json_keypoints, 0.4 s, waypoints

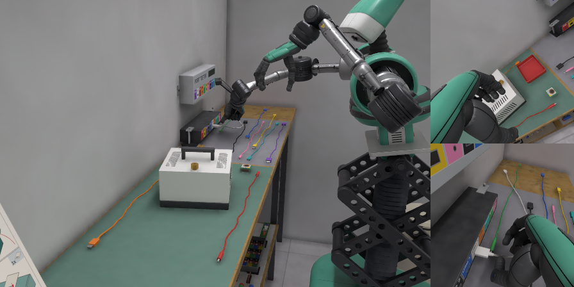R 648 -154 53, 46 -3 -89, -6 -100 0, 11, tips 17 29 107, 17 65 108, 7 43 74, -10 40 66, -21 40 59. L 373 332 307, 0 0 -100, -100 0 0, 61, tips 15 -9 125, 21 -85 126, 4 -85 125, -12 -86 122, -27 -87 110. Base. Camera 218 1621 538, 24 -92 -30, -97 -26 1
{"right": {"points": [592.5, -150.9, 159.6, 648.7, -138.7, 53.2, 647.0, -169.3, 53.2], "thumb": [17.3, 28.5, 106.7], "index": [17.4, 65.2, 107.8], "middle": [6.7, 43.3, 73.7], "ring": [-10.1, 40.3, 65.9], "little": [-21.2, 39.6, 59.2]}, "left": {"points": [373.4, 331.7, 427.4, 333.1, 331.7, 307.4, 413.6, 331.7, 307.4], "thumb": [15.3, -9.3, 124.5], "index": [20.9, -84.9, 125.6], "middle": [4.1, -84.7, 125.3], "ring": [-12.4, -85.6, 121.6], "little": [-27.0, -87.1, 109.5]}, "base": [0.0, 0.0, 0.000]}

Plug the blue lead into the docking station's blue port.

{"right": {"points": [560.2, -159.6, 176.9, 612.6, -137.7, 70.1, 616.3, -168.5, 70.1], "thumb": [17.7, 28.4, 106.9], "index": [17.5, 65.0, 107.3], "middle": [6.7, 43.3, 73.5], "ring": [-10.4, 40.4, 65.5], "little": [-20.8, 39.6, 59.3]}, "left": {"points": [373.2, 331.7, 427.5, 332.8, 331.7, 307.6, 413.5, 331.6, 307.5], "thumb": [15.4, -8.9, 124.5], "index": [20.9, -84.4, 125.6], "middle": [4.1, -84.4, 125.3], "ring": [-12.4, -85.8, 121.6], "little": [-27.0, -87.2, 109.5]}, "base": [0.1, 0.0, 0.000]}
